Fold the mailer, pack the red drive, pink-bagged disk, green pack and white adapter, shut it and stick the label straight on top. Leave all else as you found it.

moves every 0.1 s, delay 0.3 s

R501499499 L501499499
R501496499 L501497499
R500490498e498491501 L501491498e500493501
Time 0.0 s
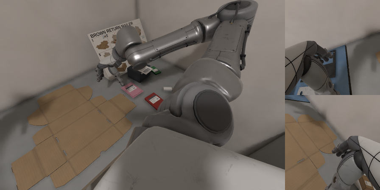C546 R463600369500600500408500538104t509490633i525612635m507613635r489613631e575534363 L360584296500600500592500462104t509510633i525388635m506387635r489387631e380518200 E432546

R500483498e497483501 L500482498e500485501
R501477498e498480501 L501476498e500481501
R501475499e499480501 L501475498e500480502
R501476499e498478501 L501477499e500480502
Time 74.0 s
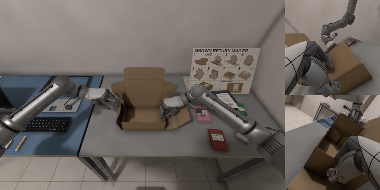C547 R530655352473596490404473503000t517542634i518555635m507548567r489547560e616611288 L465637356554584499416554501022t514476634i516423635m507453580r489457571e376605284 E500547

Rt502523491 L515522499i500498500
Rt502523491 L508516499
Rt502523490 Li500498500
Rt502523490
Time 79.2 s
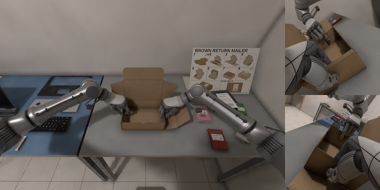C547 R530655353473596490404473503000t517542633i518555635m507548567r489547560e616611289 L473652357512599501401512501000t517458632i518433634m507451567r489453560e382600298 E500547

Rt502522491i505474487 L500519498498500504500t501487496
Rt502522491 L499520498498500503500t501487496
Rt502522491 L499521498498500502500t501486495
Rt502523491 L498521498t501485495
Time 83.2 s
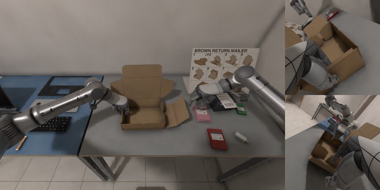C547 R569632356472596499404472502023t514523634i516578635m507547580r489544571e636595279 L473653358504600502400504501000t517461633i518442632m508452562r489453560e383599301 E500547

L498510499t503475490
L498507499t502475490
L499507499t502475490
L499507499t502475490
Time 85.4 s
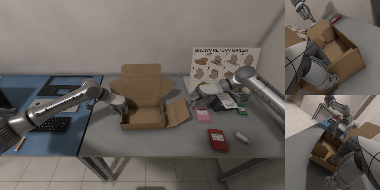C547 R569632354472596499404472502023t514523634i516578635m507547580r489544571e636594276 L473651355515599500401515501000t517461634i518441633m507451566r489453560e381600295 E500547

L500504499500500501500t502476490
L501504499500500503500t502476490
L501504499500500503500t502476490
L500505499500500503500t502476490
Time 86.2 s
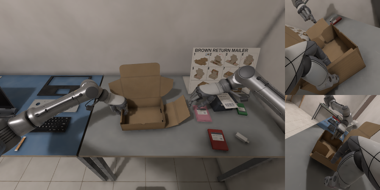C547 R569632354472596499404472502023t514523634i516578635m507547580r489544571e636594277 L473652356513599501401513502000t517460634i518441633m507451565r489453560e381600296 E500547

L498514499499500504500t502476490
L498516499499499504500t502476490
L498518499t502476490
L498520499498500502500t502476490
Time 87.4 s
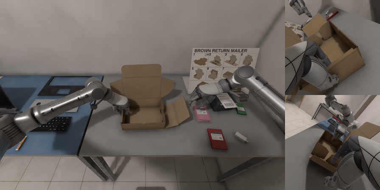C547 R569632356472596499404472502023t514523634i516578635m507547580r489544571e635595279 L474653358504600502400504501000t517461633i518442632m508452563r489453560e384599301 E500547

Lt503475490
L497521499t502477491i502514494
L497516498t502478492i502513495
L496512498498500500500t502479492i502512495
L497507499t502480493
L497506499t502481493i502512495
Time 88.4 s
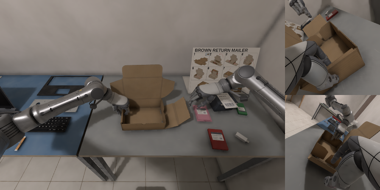C547 R569632355472596499404472502023t514523634i516578635m507547580r489544571e636594277 L473653356503600501400503501000t517460633i518440633m508451564r489453560e383599299 E500547

R503509504501498501500 Lt501483494
R509522510502496503500 Lt501483494
R508529510501497504500 Lt501483494
R501528505500499503500 Lt501483494
R490517500500500502500 Lt501483494
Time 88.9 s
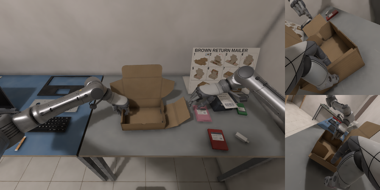C547 R571637357469595499405469498023t514523634i516578635m507547580r489544571e634597278 L473653356504600501400504501000t517460633i518440633m508451564r489453560e383599299 E500547

R479501498500500502500 Lt501483494i502512496
R473491498500500503500e495502505 Lt501483494
R470488499500500504500 Lt501483494
R471487499500500504500 Lt501483494
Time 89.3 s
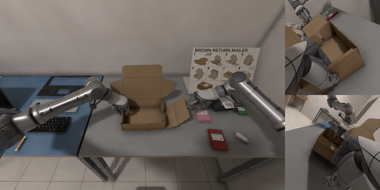C547 R567644358465594499406465498023t514523634i516578635m507547580r489544571e630602279 L473653356503600501400503501000t517460634i518440633m508451564r489453560e383599299 E500547

R471487499500500505500 Lt501483494i502513495
R471489499500500506500 Lt501483494
R470492499500500508500 Lt501483494
R470496499500500509500 Lt501483494
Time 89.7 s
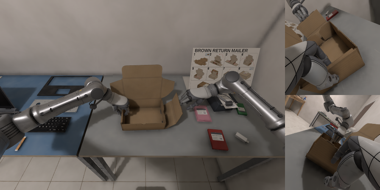C547 R555639358459591499409459497023t514523634i516578635m507547580r489544571e627603281 L473653356504600501400504501000t517460634i518440633m508451565r489453560e383599299 E500547

R469499498500500509500 Lt501483494
R469503498500500508500 Lt501483494
R469506498500500506500 Lt501483493
R473513499 Lt501483493
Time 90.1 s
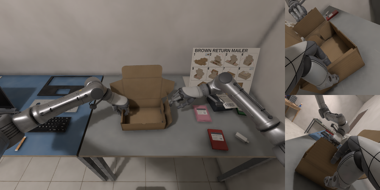C547 R541636357448585498415448497022t514523634i516577635m507547580r489544571e622609282 L473653356504600501400504501000t517460634i518440633m508451565r489453560e383599299 E500547

R481521499e488511502 Lt501483494
R489520499i499502501e492507501 Lt501483494
Lt501483494
Lt501483494
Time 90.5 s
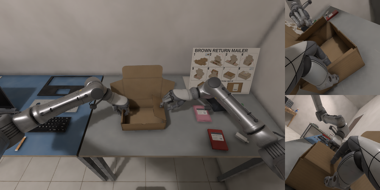C547 R530642357443582498418443497022t514523634i516576635m507547580r489544571e615615284 L474653356504600501400504501000t517460634i518440633m507451565r489453560e383599299 E500547

R499501499500500500500 Lt501483494
Lt501483494
Lt501483494
Rt500501500i500497500 Lt501483494
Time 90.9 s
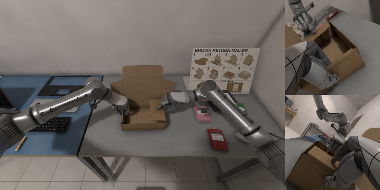C547 R529644357443582498418443497023t514524634i516579636m507547580r489544571e614616283 L474653356504600501400504501000t517460634i518440633m507451565r489453560e383599299 E500547

R498502500500500497500t501505500 Lt501483494
R498503500500500492500t501508500 Lt501483494
R498504500501500489500t502510500 Lt501483494
R499504500501500489500t500501499i501495499 Lt501483494
R499504500500500490500t500504498i502488497m500500499r500500499 Lt501483494
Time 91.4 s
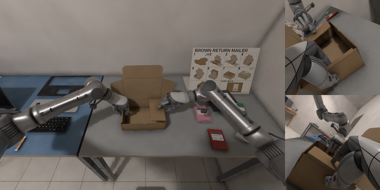C547 R529645357445584498416445497020t515526634i516578636m507547580r489544571e615614284 L473653356504600501400504501000t517460634i518440633m507451565r489453560e383599299 E500547

R499504499500500490500t499503498m500500498r500500498 Lt501483494
R500503499501500490500t500504499i501491498m500500497r500500497 Lt501483494
R501503499501500491500t499504499i500495499 Lt501483494
R501504499500500492500t499504500i500496500 Lt501483494
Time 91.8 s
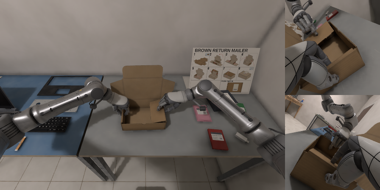C547 R529646357459591499409459497014t515531633i517574635m507547579r489544571e616611287 L474653356504600501400504501000t517460634i518440633m507451565r489453560e383599299 E500547

R501503500500500492500t499503500 Lt501483494
R501503500500500493500t499502500 Lt501483494
R500503499500500494500i501495499r500501499 Lt501483494
R500503499500500495500t499500500 Lt501483494
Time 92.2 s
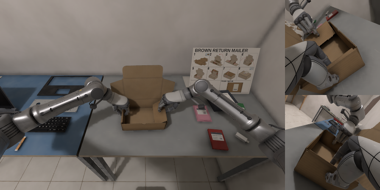C547 R530648357471596499404471497010t516533633i516572635m507547577r489544568e617608290 L474653356504600501400504501000t517460634i518440633m507451565r489453560e383599299 E500547

R500502500500500496500t499500500 Lt501483494
Rt499500499 Lt501483494
Rt499500499 Lt501483494
Rt499500499 Lt501483494
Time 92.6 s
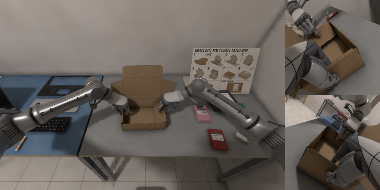C547 R531648357478598499402478497009t516534633i517572635m507547577r489544568e617607291 L474653356504600501400504501000t517460634i518440633m507451565r489453560e383599299 E500547

R500500500t499500500 L500500500500500500500t501483494
Rt499500500 Lt501483494
R500500499t499501500i500495499 Lt501482493i503515494
Rt499501500 Lt501482493
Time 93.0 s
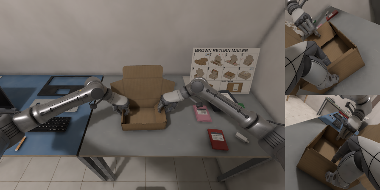C547 R530648357479598499402479497008t516534632i517571635m507547577r489544567e617607292 L474652356503600501400503501000t517460634i518439634m507451566r489453560e383599299 E500547

Rt499501500 Lt501482493
R502501499t499501500 Lt501482493
R503501499t499502500 Lt501482493
R504502499t499501500 Lt501482493
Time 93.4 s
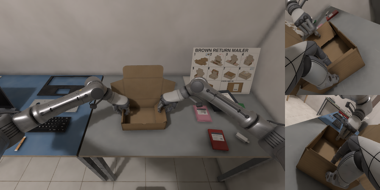C547 R530648357479598499402479497008t516535633i517570634m507547577r489544567e617606291 L474652356504600501400504501000t517460634i519440634m507451566r489453560e384599299 E500547

R504502499500501500500t499501500m500501499 Lt501482493
R503501499t499500500 Lt501482493
Rt499502500i501493499 Lt501482493
Rt499503499i501492498r500500499 Lt502482493
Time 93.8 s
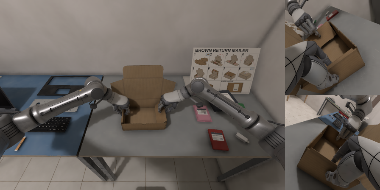C547 R531649357479598499402479497007t516536633i516572635m507547576r489544567e617607290 L474652356504600501400504501000t517460634i519439634m507451566r489453560e384599299 E500547

Rt499504499i501490498m500500499 Lt502482493
R500499499t500505499i502488498r500500499 L500499499500500500500t502482493
Rt500505499i502488497m500500499r500500499 Lt502482493
Rt500507498i502487497m500500499 Lt502482494
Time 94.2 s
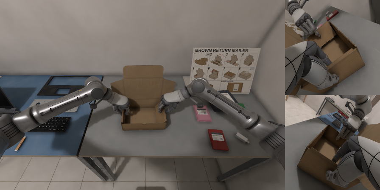C547 R531649356479598499402479498005t517538632i516571635m507547575r489545567e618607290 L474652356504600501400504501000t517460634i519439634m507451566r489453560e384599299 E500547

Rt500509497i501487496m500500499r500500499 Lt502482494
Rt500510497i501486496m500500499r500500499 Lt502482494
Rt500511496i502485495m500500499 Lt502483493
R502500500t501512496i503484495m500500499r500500499 Lt502483493
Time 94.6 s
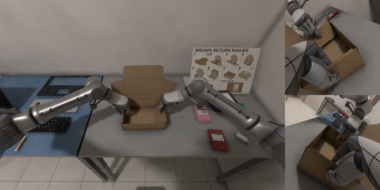C547 R531649356479598499402479498002t517539632i517568635m507547574r489545566e617607290 L474652356504600502400504501000t517459634i519439634m507451566r489453560e383599299 E500547

Rt501513495i503482494m500500499 Lt502483493
Rt501513496i503481494m500500499r500501499 Lt502483494
Rt501514495i503480493m500500499r500501499 Lt502483494
Rt501515494i504479492m500500499r500501499 Lt502483494
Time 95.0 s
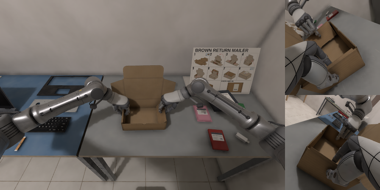C547 R531649356479598499402479498001t517541632i517568635m507547573r489545565e617607290 L474652356504600502400504501000t517459634i519439634m507451566r489453560e383599299 E500547

Rt501516494i504478492m500501499r500500499 Lt502483494
R501500499t501517493i503477491m500501498r500500499 Lt502483493
R501502499t501517493i503476490r500500498 Lt502483493
R501504499t501517493i503477491m500500498r500501498 Lt502483493
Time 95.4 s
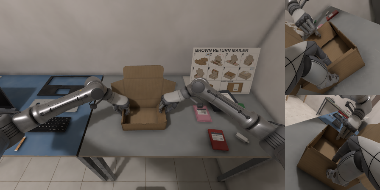C547 R531649356479598499402479498000t517541632i518568635m507548571r489546563e617607290 L474652356504600502400504501000t517459634i519439634m507451566r489453560e383599299 E500547

R501506499500500499500t501515494i504478492m500500498 Lt502483494
R500507499t501513495i503479492r500501499 Lt502483494
R500509499500500498500t500512496i503480493
R500511499500500497500t500511496
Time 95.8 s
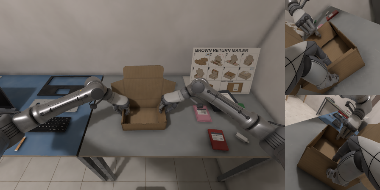C547 R531649357479598500402479498000t517542632i517568635m507548569r489546561e617607290 L474652356504600502400504501000t517459634i519439634m507451567r489453560e383599299 E500547

R500512499500500496500t500511496i502481493
R500513499500500495500t500511496i503482494
R499514499500500495500t500511496
R499513499500500495500t500511497
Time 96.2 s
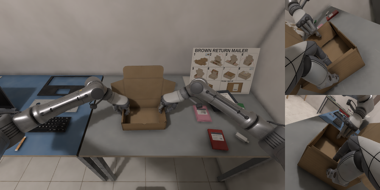C547 R531650357483598500402483498000t517542631i517566634m507548568r489547561e617607292 L474652356504600502400504501000t517459634i519439634m507451567r489453560e384599300 E500547

R500513498499500495500t500511497
R500515498499500495500t500511496i502485495m500500501
R500516498499500495500t500511496
R500518498499500496500t501512496
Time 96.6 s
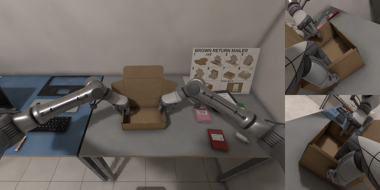C547 R531652357489599501401489497000t517541632i518563633m507549566r489547561e616606293 L474652357504600502400504501000t517459634i519439634m507451567r489453560e384599300 E500547

R501519498498500497500t501512496
R501520498498500497500t501513496
Rt501513495
Rt501513495
